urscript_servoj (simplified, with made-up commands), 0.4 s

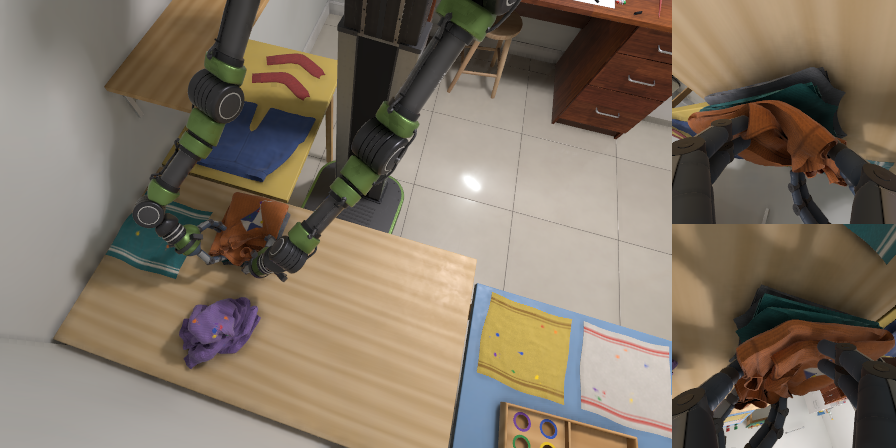R joints 17 34 34 45 -73 130, 566 -258 77, -42 40 -82, -83 -52 17, 73, tips 0 -46 145, 12 44 147, -12 44 147. L joints -24 32 36 43 -42 170, 547 -135 76, -39 -47 -79, 89 -41 -20, 73, tips 0 46 145, 12 -44 147, -12 -44 147. Torso joints 726. Base. Camera 785 203 1081, -38 -14 -91, -38 93 1
right: servoj([0.3039, 0.5906, 0.5934, 0.7844, -1.2761, 2.2667])
right: rq_move(107)
right: set_thumb([0.000, -0.046, 0.145])
right: set_index([0.012, 0.044, 0.147])
right: set_middle([-0.012, 0.044, 0.147])
left: servoj([-0.4240, 0.5636, 0.6222, 0.7562, -0.7276, 2.9663])
left: rq_move(108)
left: set_thumb([0.000, 0.046, 0.145])
left: set_index([0.012, -0.044, 0.147])
left: set_middle([-0.012, -0.044, 0.147])
set_torso([0.726])
set_base([0.000, 0.000, 0.0000])

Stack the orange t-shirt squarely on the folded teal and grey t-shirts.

right: servoj([0.3042, 0.5492, 0.6689, 0.8487, -1.2446, 2.1970])
right: set_middle([-0.012, 0.045, 0.146])
left: servoj([-0.4340, 0.5311, 0.6904, 0.7347, -0.6495, 2.9213])
left: rq_move(107)
left: set_index([0.012, -0.045, 0.147])
